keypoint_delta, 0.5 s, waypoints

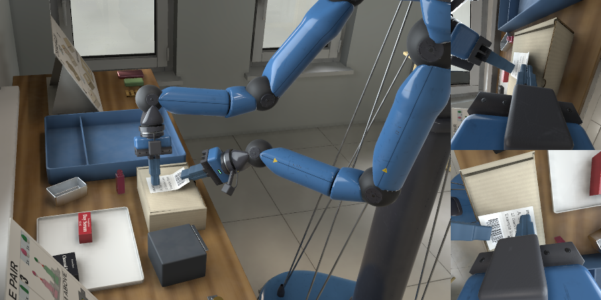R -138 831 1209, 10 93 -36, -96 0 -28, 0. L -55 829 1238, -86 48 18, 51 85 15, 0. Base. Camera 925, 3 51 86, 100 -7 0

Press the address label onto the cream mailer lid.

R500511500500499500500499500 L500501500500501499500501500
